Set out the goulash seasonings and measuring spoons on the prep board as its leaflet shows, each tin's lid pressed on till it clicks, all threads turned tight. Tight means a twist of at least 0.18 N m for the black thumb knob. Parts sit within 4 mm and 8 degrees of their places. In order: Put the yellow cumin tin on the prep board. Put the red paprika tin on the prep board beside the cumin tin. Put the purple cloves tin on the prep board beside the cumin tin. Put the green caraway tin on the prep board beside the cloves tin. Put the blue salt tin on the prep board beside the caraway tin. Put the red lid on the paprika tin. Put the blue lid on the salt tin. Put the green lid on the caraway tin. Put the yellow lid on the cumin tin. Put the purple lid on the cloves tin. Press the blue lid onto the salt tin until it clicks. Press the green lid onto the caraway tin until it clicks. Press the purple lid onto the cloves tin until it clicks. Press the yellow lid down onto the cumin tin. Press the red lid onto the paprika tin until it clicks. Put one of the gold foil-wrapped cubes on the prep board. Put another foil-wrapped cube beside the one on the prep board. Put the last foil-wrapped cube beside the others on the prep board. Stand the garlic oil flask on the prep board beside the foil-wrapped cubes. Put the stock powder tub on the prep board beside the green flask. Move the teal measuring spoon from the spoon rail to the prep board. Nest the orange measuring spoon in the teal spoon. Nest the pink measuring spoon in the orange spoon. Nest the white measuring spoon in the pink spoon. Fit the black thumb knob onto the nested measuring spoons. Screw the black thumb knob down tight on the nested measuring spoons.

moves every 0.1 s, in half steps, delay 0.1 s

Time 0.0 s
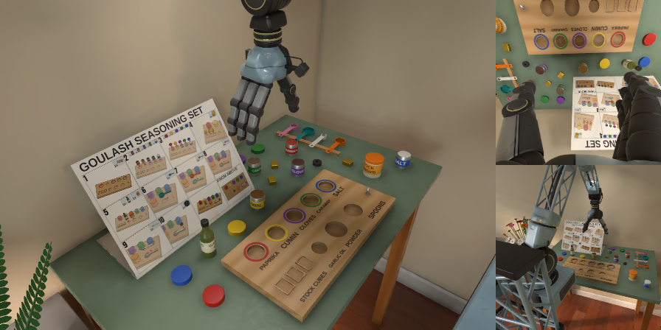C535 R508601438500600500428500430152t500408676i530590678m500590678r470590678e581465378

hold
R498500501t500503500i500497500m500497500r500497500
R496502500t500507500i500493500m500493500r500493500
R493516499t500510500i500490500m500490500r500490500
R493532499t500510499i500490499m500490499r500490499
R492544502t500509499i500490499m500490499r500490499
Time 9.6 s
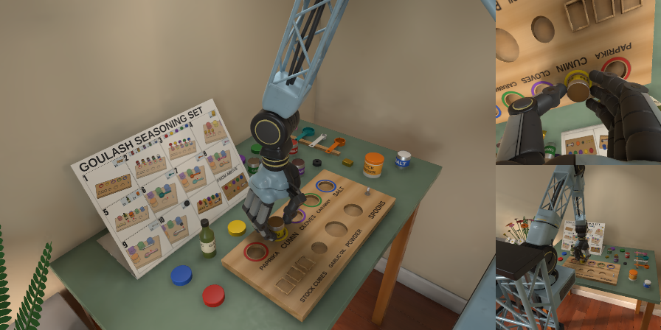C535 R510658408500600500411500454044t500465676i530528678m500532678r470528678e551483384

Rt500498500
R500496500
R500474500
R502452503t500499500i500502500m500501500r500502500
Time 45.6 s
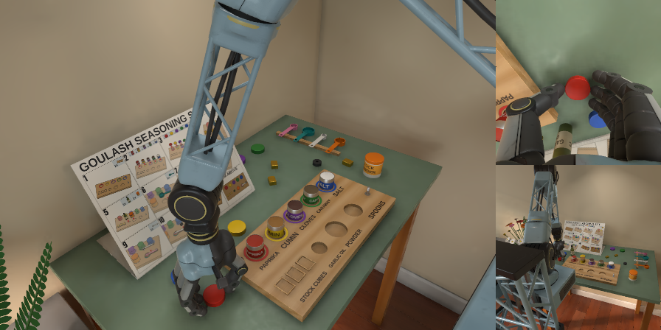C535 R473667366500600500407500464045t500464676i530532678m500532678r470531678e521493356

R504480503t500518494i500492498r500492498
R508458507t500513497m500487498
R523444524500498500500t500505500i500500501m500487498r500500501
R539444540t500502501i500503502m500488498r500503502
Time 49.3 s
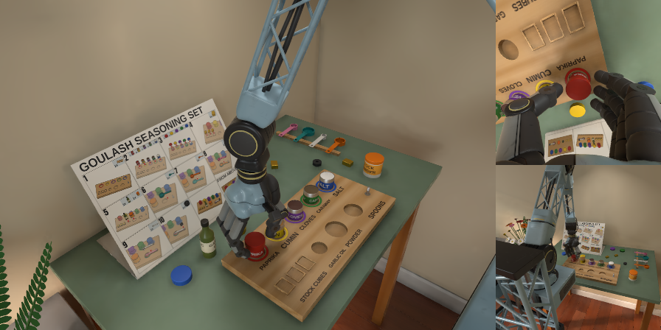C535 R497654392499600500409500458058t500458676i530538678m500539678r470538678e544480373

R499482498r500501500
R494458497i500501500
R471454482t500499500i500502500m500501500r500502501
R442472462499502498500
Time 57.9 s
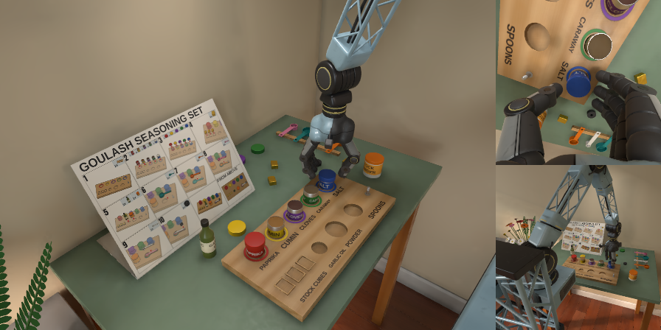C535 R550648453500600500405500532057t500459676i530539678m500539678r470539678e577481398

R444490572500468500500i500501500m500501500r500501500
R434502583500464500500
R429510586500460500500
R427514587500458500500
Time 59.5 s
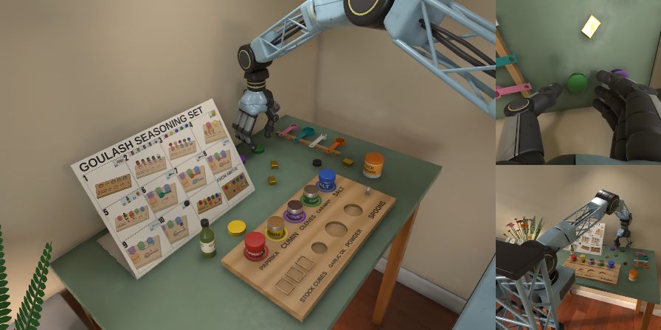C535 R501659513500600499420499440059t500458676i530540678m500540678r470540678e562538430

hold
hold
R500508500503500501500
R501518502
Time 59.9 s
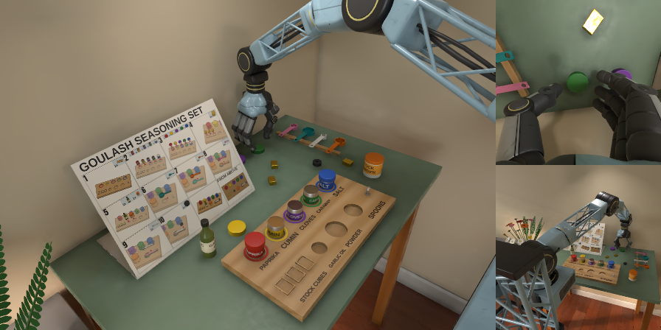C535 R501660513500600500420500440059t500458676i530540678m500540678r470540678e562538429

R500524500
R500528500
R500524500
R500518500t500502500i500498500m500498500r500498500
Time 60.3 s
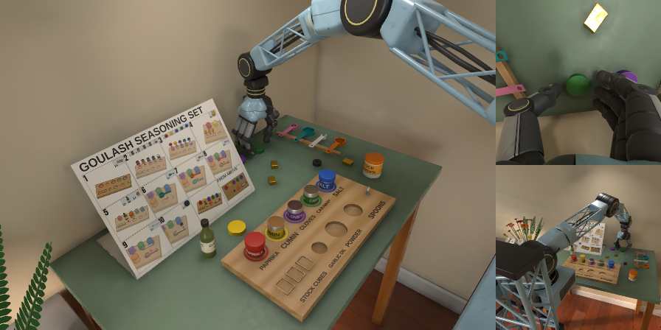C535 R501665513500600500420500440059t500458676i530540678m500540678r470540678e561541430

R500510500t500506500i500495500m500495500r500495500
R500506500
Rt500506500i500495500m500495500r500495500
Rt500505500i500495500m500495500r500495500
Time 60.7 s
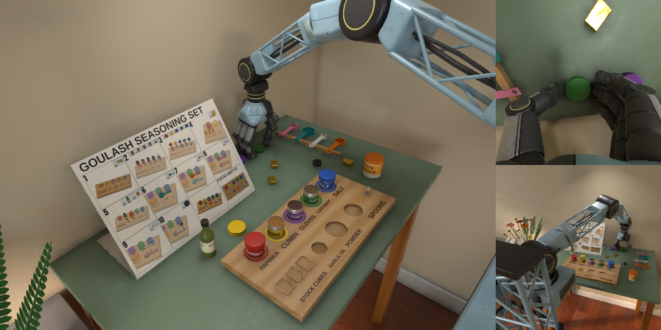C535 R501667513500600501420500440051t500462676i530536678m500536678r470536678e561542430

Rt500502499i500499500m500499500r500499500
Rt500510497i500496499m500495499r500496499
Rt500517495i500493498m500491498r500493498
Rt500520494i500490498m500489497r500490498
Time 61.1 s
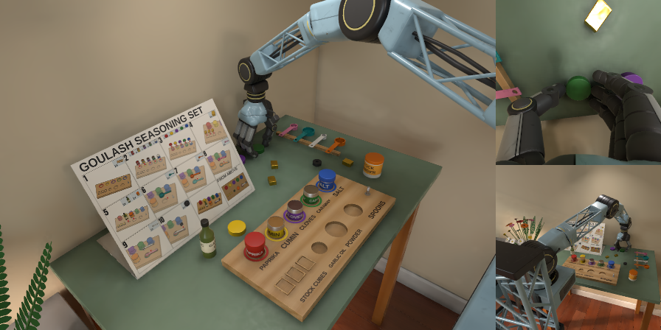C535 R501667513500600501420500440045t500466675i530532678m500534678r470532678e561542430

R502496499t500516496i500494499r500493499
R503478494500502500500t500512498i500496500m500487498
R508458482500506500500t500505499i500501500m500487498r500501500
R521456456500514500500t500502500i500503501m500488498r500503501
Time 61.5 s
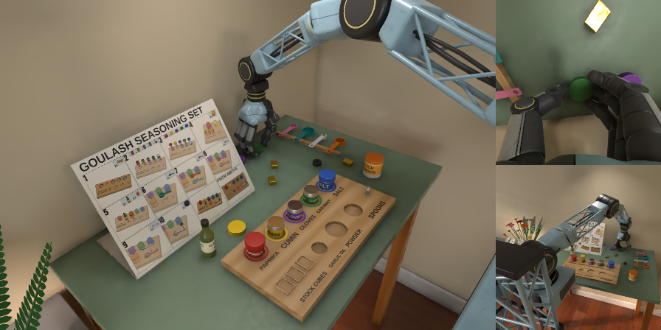C535 R502664512499600501419500441043t500472675i530525676m500539679r470524676e562537429

R533464431500524500500t500501500i500504501m500490498r500504501
R541470410499532498500t500499500i500504501r500504501
R546470398499536498500i500503501m500492499r500503501
R549472395497538499500i500503501m500493499r500503501
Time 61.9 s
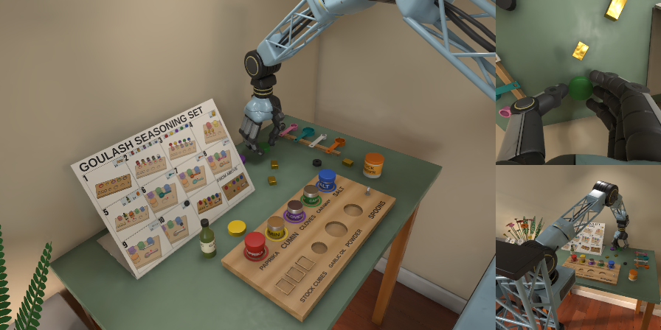C535 R509657496500600501409500458044t500468676i530529677m500536678r470528677e565514421

R551470394498538501500t500501500
R551470394497538499500m500495499
R551472394497538499500r500501500
R548474393497538499500
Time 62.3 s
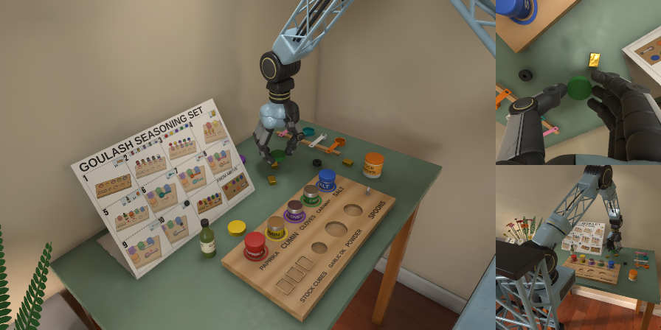C535 R520650473499600502401500485045t500467676i530531678m500535678r470530678e568494408

R549476395497538499500
R546476401497536499500
R543478409496532497500
R538484421496528497500
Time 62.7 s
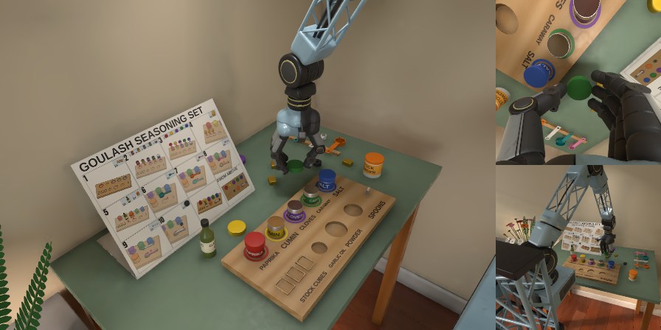C535 R530645451499600502401499513045t500467676i530531678m500535678r470531678e570480394

R531492432499524498500
R521510452499518498500
R513524470497510499500
R507522487497504499500
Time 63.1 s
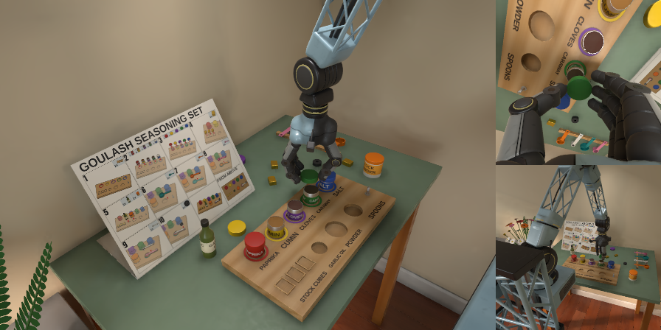C535 R536645438500600501404500529045t500467676i530531678m500535678r470531678e569477389

hold
hold
hold
hold
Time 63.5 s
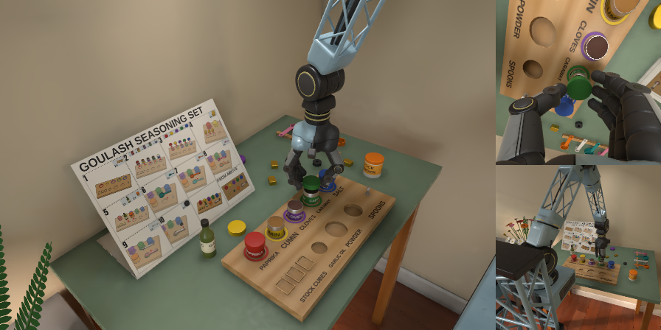C535 R537647437500600500405500530045t500467676i530531678m500535678r470531678e569477390

hold
R501506502
R501512502
R501516502
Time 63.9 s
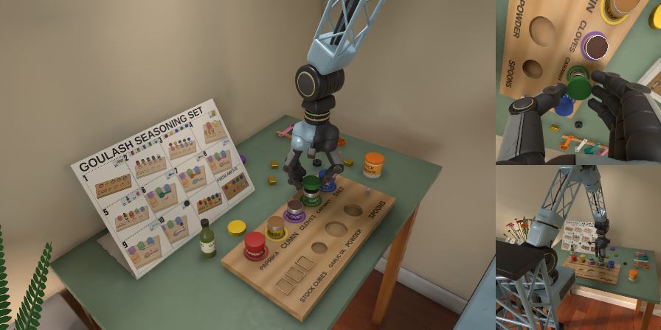C535 R537648438500600500405500530045t500467676i530531678m500535678r470531678e568478391

R502516499
R502514499
R500514500
R500512500
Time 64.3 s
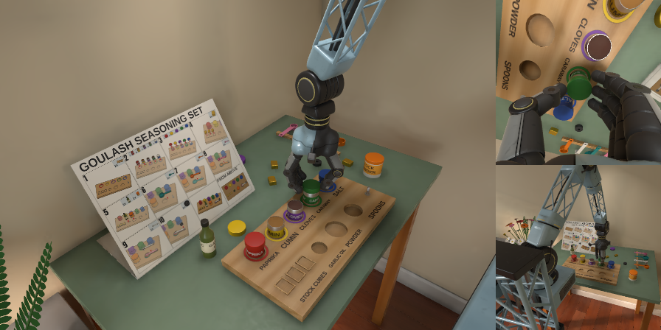C535 R537651438500600500405500530045t500467676i530531678m500535678r470531678e567480393

R500510500
R500506500
R500504500t500502500m500496500
R500504500t500501500m500499500
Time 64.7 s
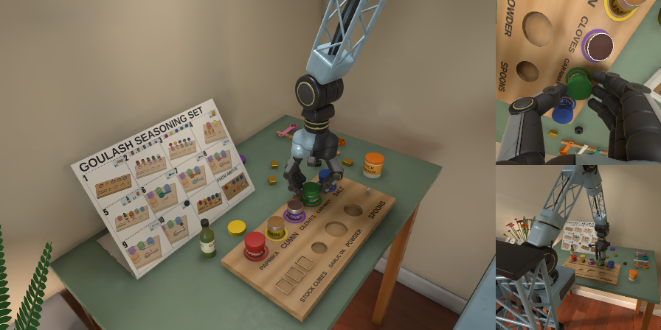C535 R537653438500600500405500530045t500467676i530531678m500535678r470531678e567481394

R500504500t500499500m500501500
R500504500i500501500r500501500
Rt500499500i500502500m500501500r500502500
Rt500499500m500502500
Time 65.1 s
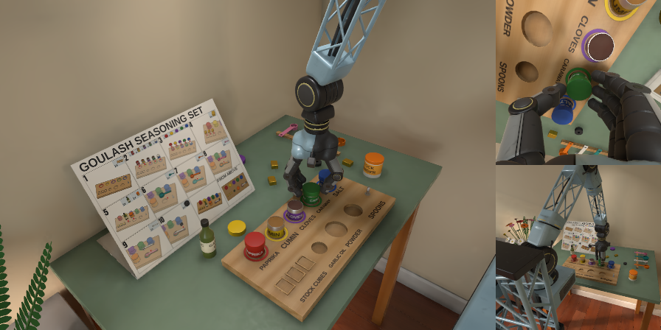C535 R537654438500600500405500530047t500465676i530531678m500536679r470531678e566482394

Rt500497500i500504500m500504500r500504500
Rt500492500i500507500m500506500r500507500
Rt500493500m500504500
Rt500496500m500501500
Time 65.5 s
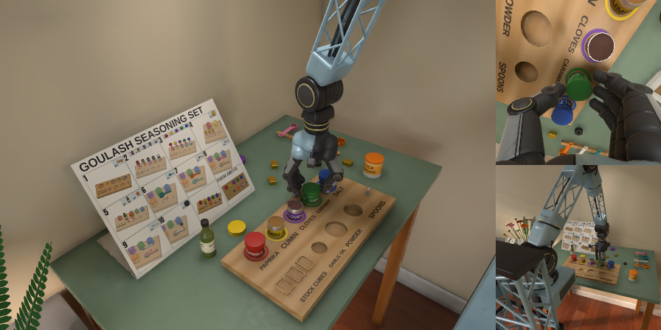C535 R537654438500600500405500530056t500461676i530536678m500540679r470537678e566482394

R500498500
R500480500500502500500m500499500
R496458497500504500500i500501500
R475456489500520500500t500499500i500502500m500500499r500501500
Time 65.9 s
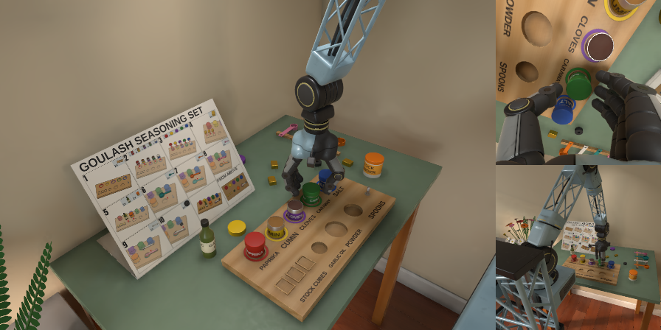C535 R537651438500600500405500531058t500459676i530539678m500540679r470539678e568479391

R450472480500540500500
R434490477500552500500m500501500e438500455
R431498475499556498500r500501500e433508457
R431500475499558498500e436512463
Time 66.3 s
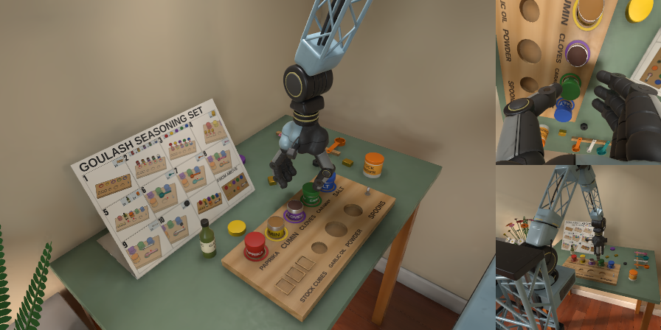C535 R526646434500600500419500558059t500458676i530540678m500540678r470540678e557478382

R429504480500558500500e438514463
R428506478500556500500
R430506477500556500500
R432510476501558502500
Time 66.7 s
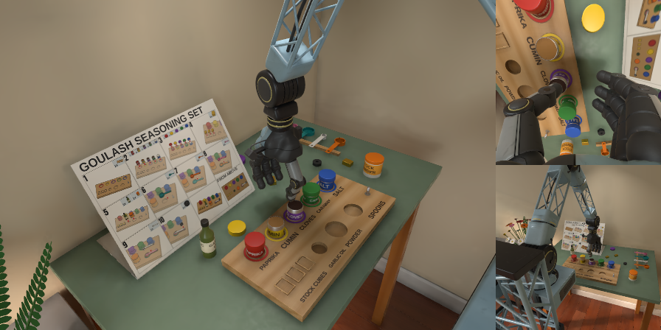C535 R511647429501600500451501587060t500458676i530541678m500541678r470540678e544482374

R434516473501558502500
R433520471501556502500
R436524467500556500500
R441526469502554499500
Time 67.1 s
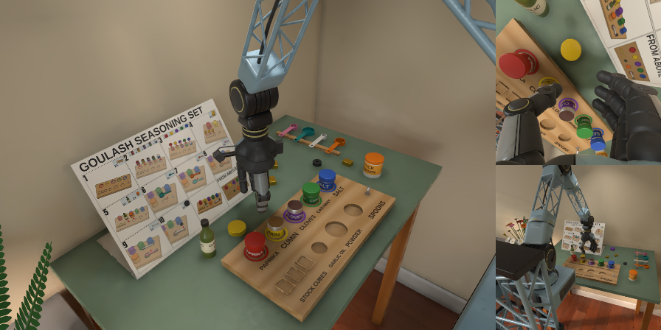C535 R496650423500600500493500600060t500458676i530541678m500541678r470540678e531487366

R446528469502550499500
R460532477501538502500
R476536486501522502500
R490526494501510502500
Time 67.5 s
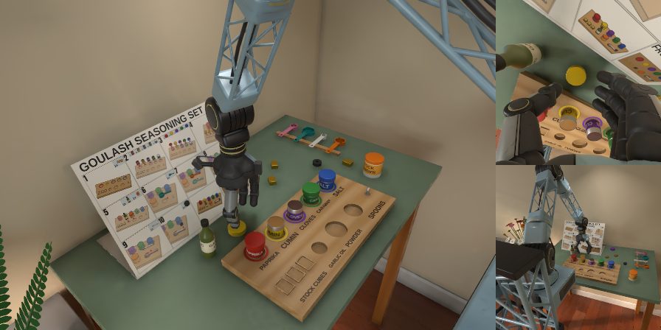C535 R486657417501600500526500597060t500458676i530541678m500541678r470540678e521495360

R496510497
hold
hold
R499508503
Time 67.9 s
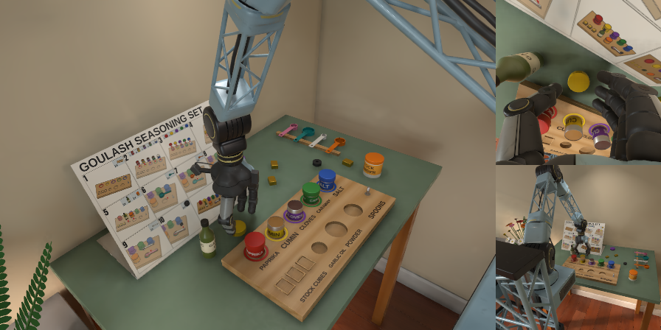C535 R485659416500600500529500596060t500458676i530541678m500541678r470540678e521495360

R499518503
R499526503498500501500
R501528502
R503524501
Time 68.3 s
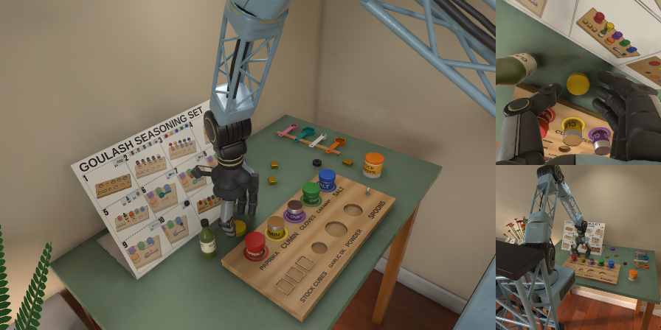C535 R485664417500600500528500596060t500458676i530541678m500541678r470540678e519499363

R502516499t500502500i500498500m500498500r500498500
R500508500t500506500i500495500m500495500r500495500
R500504500i500495500m500495500
R500502500t500506500i500495500m500495500r500495500
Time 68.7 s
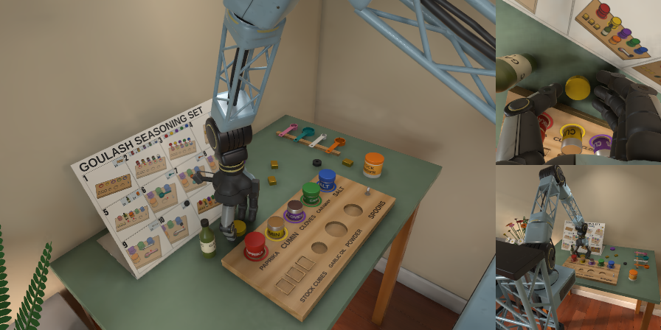C535 R485667417500600500528500596055t500461676i530538678m500539678r470538678e519500364

Rt500505500i500495500m500495500r500495500
Ri500495500m500495500r500495500
Rt500502499i500499500m500499500r500499500
Rt500508498i500497499m500496499r500497499
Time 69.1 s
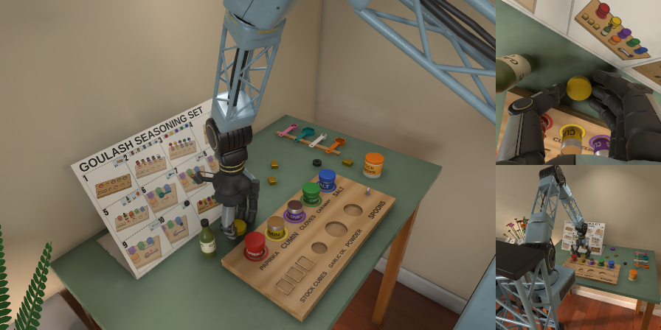C535 R485667417500600500528500596047t500465676i530532678m500535678r470532678e519500364

Rt500514496i500495498m500493498r500495498
R500498500m500492498
R502480499500498500500t500510497i500496499m500491498
R506458499500494500500t500506499m500491499r500499501
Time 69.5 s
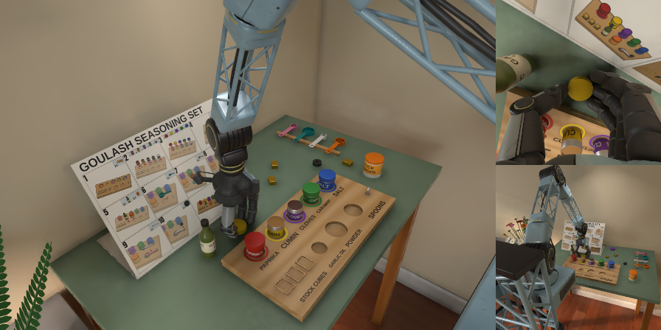C535 R485667417500600500528500596043t500471675i530528676m500537678r470528676e519499363

R522444494500480500500t500503500i500500501m500492499r500501501
R541442491500466500500t500502500i500502501m500493499
R552442487500454500500t500501500i500503501r500502501
R556442482499448498500t500501500m500494499r500502501
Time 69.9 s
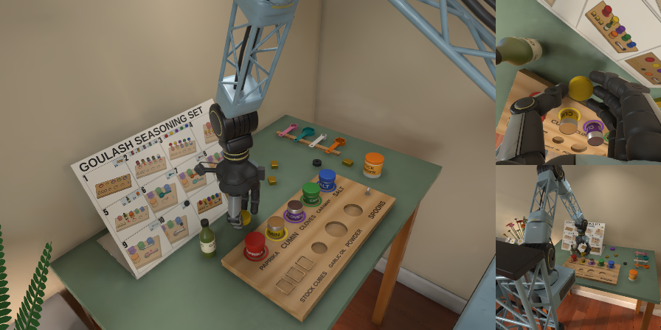C535 R491655415499600500510500600044t500470676i530528677m500537678r470528677e529487362

R561448477499448498500t500501500i500502501r500502501
R563460474499450498500t500501500m500495499r500502500
R562472475499454498500t500501500
R552482478499462498500i500501500m500496500
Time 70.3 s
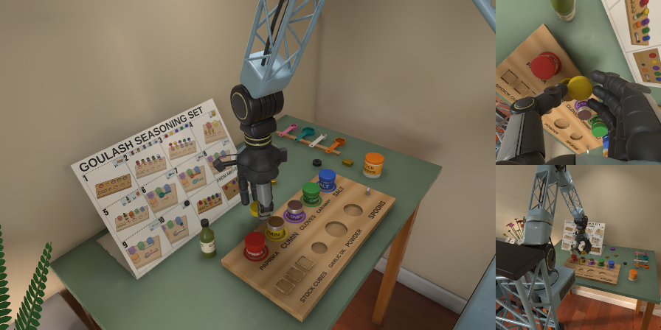C535 R504645410500600500471500596045t500468676i530530678m500536678r470530678e543476362

R532504484500476500500t500501500r500501500
R517524490499488498500
R507522496t500501499m500497499
hold
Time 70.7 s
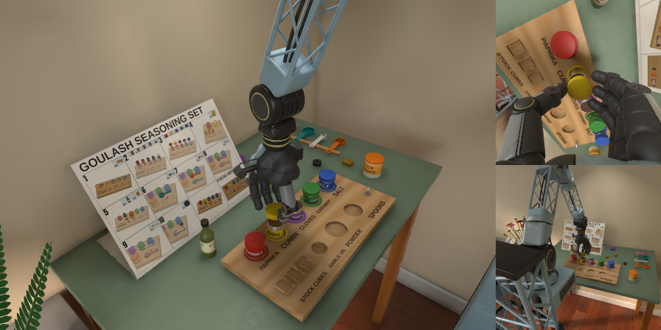C535 R510647407500600500456500590045t500468676i530531678m500536679r470531678e545475364

hold
R500500500
Rt500504499i500499500m500495499r500499500
Rt500505499i500498500m500494499r500498500
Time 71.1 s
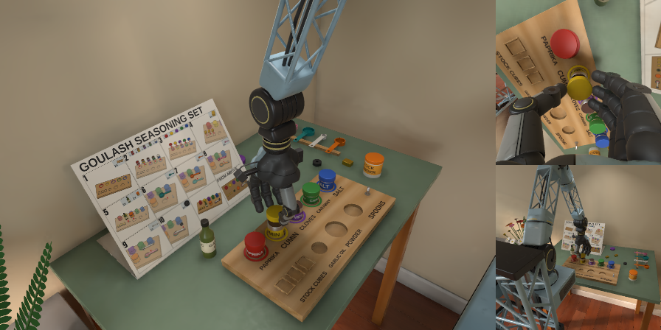C535 R510647407500600500456500590045t500467676i530531678m500536678r470531678e544476364

R502504499t500506499
R499510498t500505499
R499516498m500495500
R500516500t500502500i500501500m500496500r500501500
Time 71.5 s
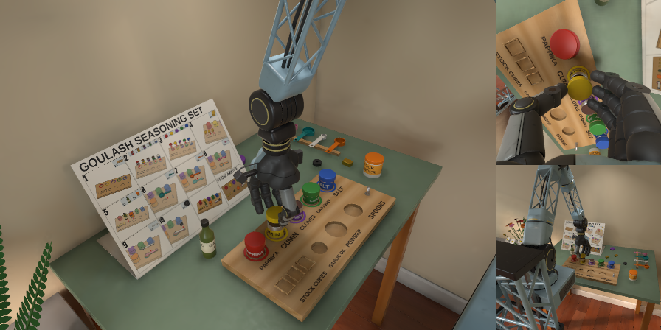C535 R510648407501600500456500590044t500468676i530529678m500536678r470529678e543477365

R500514500
R500514500t500501500m500496499
R500512500i500501500r500501500
R500510500
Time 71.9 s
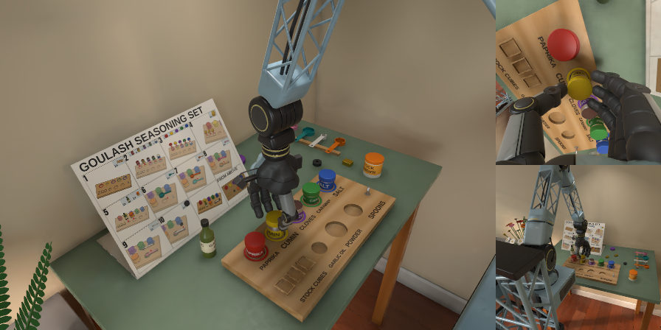C535 R510652407501600500456500590045t500468676i530530678m500536679r470530678e542479367

R500508500r500501500
R500506500i500501500
R500506500t500501500m500498500
R500504500t500501500i500499500m500500501
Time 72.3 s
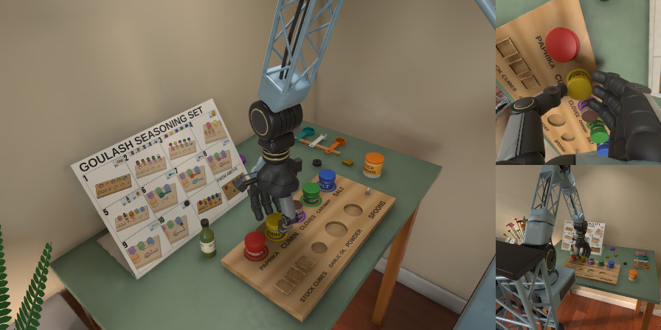C535 R510653407501600500456500590045t500467676i530531678m500536678r470531678e541480368

Rt500499500i500501500m500501500
R500502500m500501500r500501500
Rt500498500i500502500
Rt500498500i500502500m500502500r500502500
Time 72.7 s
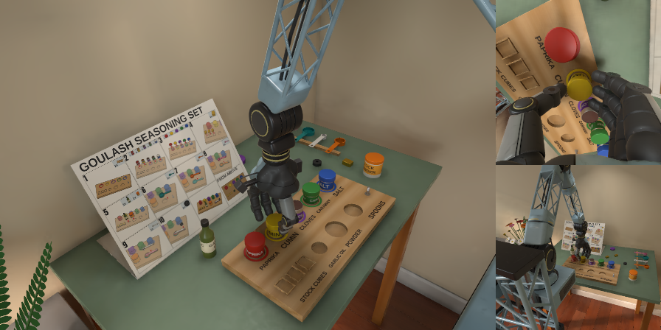C535 R510654407501600500456500590048t500466676i530532678m500537679r470532678e541480368

Rt500494500i500505500m500505500r500505500
Rt500492500i500507500m500506500r500507500
Rt500494500m500504500
Rm500501499
Ri500501500m500498499
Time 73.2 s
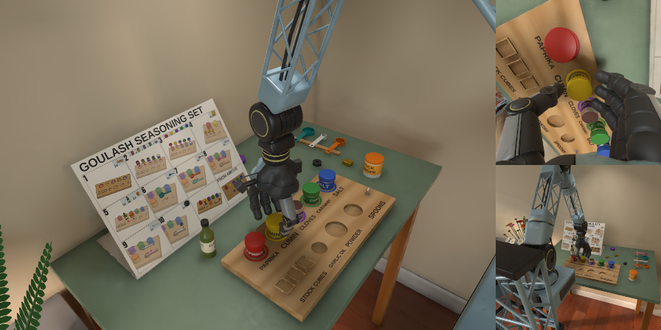C535 R510654407501600500456500590059t500459676i530539678m500542679r470538678e541480368

R501486502500498500500
R499464507m500498500
R500454530499488503500t500498500i500501500m500500501r500502500
R504466564498474501500m500501500
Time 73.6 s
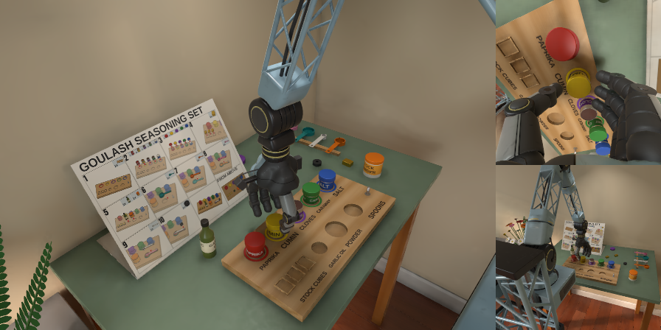C535 R510649408500600500455500589058t500459676i530539678m500540678r470539678e545477367

R507484599500464500500m500501500
R506496618500458500500i500501500
R507500622500456500500e522532577
R506506625501454502500e522538577
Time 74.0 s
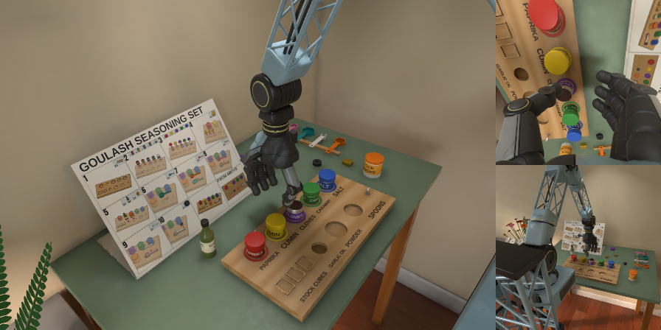C535 R511646430500600500432500573060t500457676i530540678m500541678r470540678e551481381

R503508624501454502500
R503508624501456502500
R499508625501456502500
R493512623501454502500
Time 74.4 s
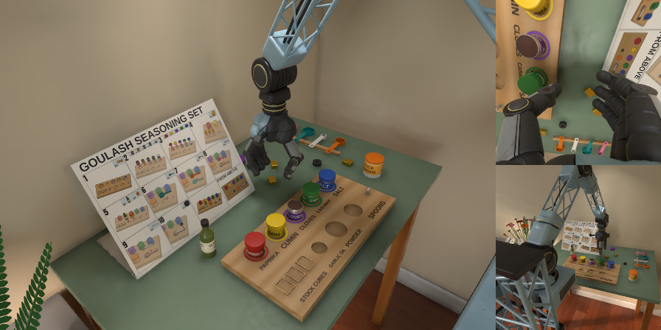C535 R512647457500600499411500545060t500457676i530540678m500541678r470541678e556491398

R477516618501450502500
R456520610501446502500
R435522596501446502500
R422522578503448501500
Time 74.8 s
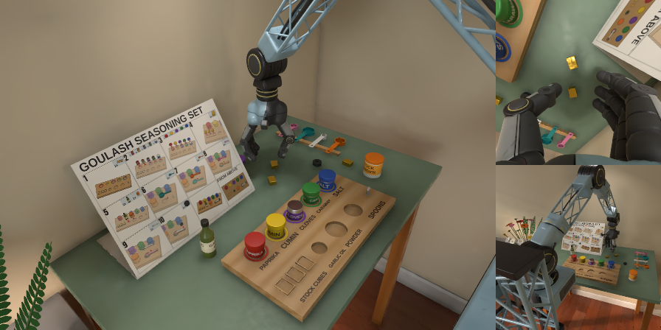C535 R505651482500600498400500508060t500457676i530540678m500541678r470541678e557509413

R420520561503452501500
R424520545503458501500
R438524532504466503500
R455532518504476503500
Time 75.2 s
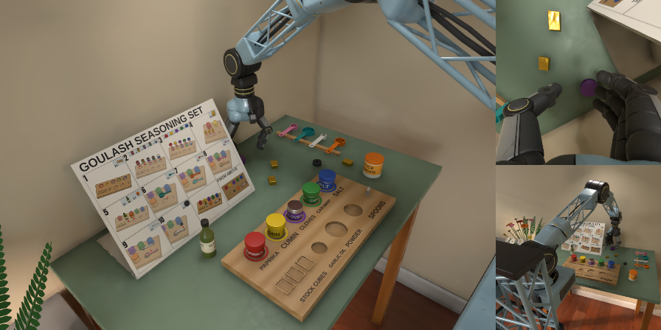C535 R489655494500600498404500474060t500457676i530540678m500541678r470541678e551527420

R475528509503488501500
R490514503
hold
hold
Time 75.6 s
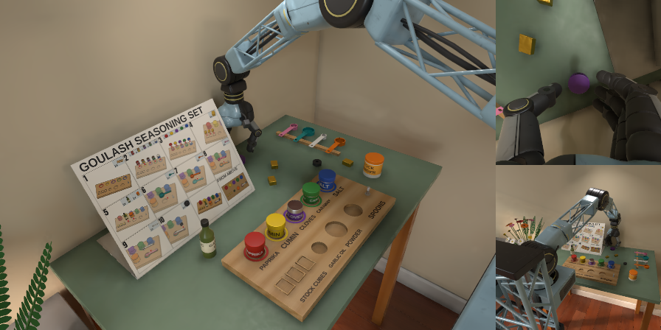C535 R485660496500600499406500466060t500457676i530540678m500541678r470541678e549532421

hold
R497508502501500502500
R495516503
R497524502503500501500
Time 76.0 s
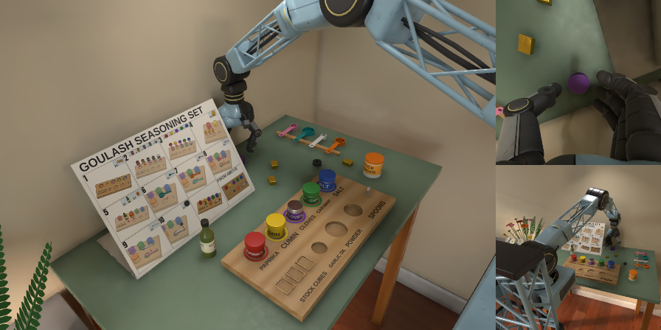C535 R484661497500600500406499466060t500457676i530540678m500541678r470541678e549533421

R500528500
R501526497
R500518500t500502500i500498500m500498500r500498500
R500510500t500506500i500495500m500495500r500495500
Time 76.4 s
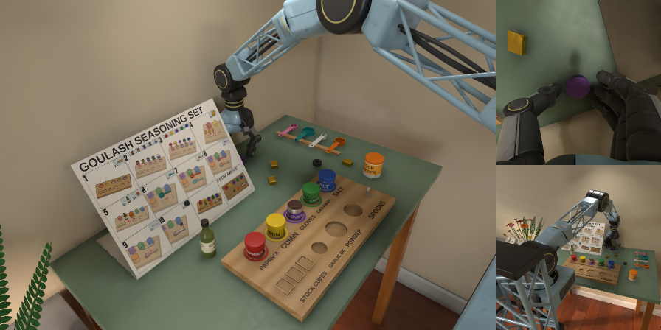C535 R484666497500600501406500466060t500457676i530540678m500541678r470541678e548536421

Ri500495500
Rt500506500i500495500m500495500r500495500
Rt500506500i500495500m500495500r500495500
Ri500495500m500495500r500495500
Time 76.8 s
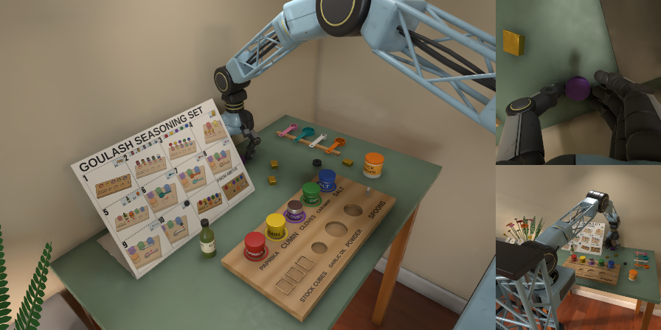C535 R484667497500600501406500466050t500463676i530535678m500536678r470535678e548536421

Rt500509498i500496499m500496499r500496499
Rt500516495i500493498m500492498r500494498
Rt500517494i500493498m500491497r500493498
R502496499t500510497i500497499m500491498r500497499
